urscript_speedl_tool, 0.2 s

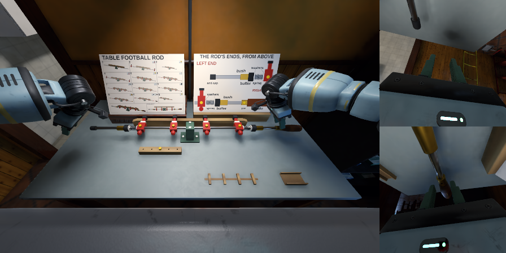R 428 424 427, 49 87 -9, 1 9 100, 36. L -468 360 338, -64 77 0, 0 0 -100, 36. Base. Head 0 46. Camera 1429, 0 72 69, 100 0 0

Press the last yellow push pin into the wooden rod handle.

speedl(in_tool([0.065, -0.026, -0.141, -0.01, 0.14, 0.37]), a=5) # right
rq_move(172) # right
speedl(in_tool([0.000, 0.000, 0.000, 0.00, 0.00, 0.00]), a=5) # left
rq_move(171) # left
set_base([0.000, 0.000, 0.00])
set_head([0.00, 0.00])
